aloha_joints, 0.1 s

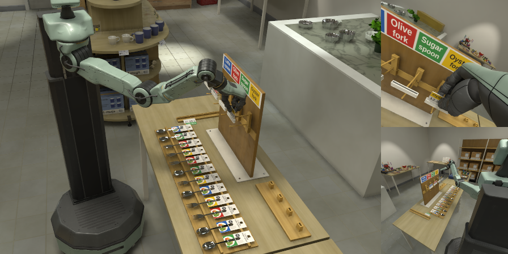R joints -34 74 56 32 -99 -27, 637 527 377, -12 9 -99, 23 97 7, 0, tips 19 47 148, 31 62 150, 8 63 149, -14 52 68. Torso joints 571. Base. Camera 1784 -286 1201, -74 39 -55, 46 89 2
[-0.586, 1.283, 0.971, 0.560, -1.732, -0.464, 0.00, 0.019, 0.047, 0.148, 0.031, 0.062, 0.150, 0.008, 0.063, 0.149, -0.014, 0.052, 0.068, 0.571, 0.000, 0.000, 0.000]

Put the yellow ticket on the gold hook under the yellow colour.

[-0.584, 1.282, 0.952, 0.568, -1.723, -0.469, 0.00, 0.020, 0.065, 0.141, 0.028, 0.052, 0.146, 0.007, 0.055, 0.145, -0.014, 0.052, 0.068, 0.571, 0.000, 0.000, 0.000]
